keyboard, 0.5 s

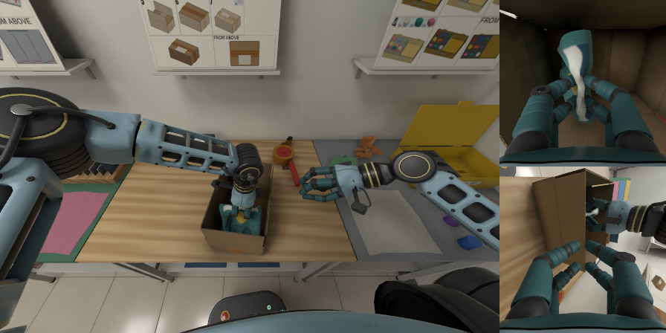R 156 392 261, -81 57 14, -57 -82 10, 5, tips 19 -10 131, 19 11 131, -19 11 131, -19 -10 131. L -22 497 253, -7 100 0, 17 1 98, 1, tips 19 6 131, 19 -11 132, -19 -11 132, -19 7 131. Base. Head -9 49. Camera 643, 0 75 66, 100 0 0

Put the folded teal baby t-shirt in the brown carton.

R> x1 L> d6 f20 w32 x1
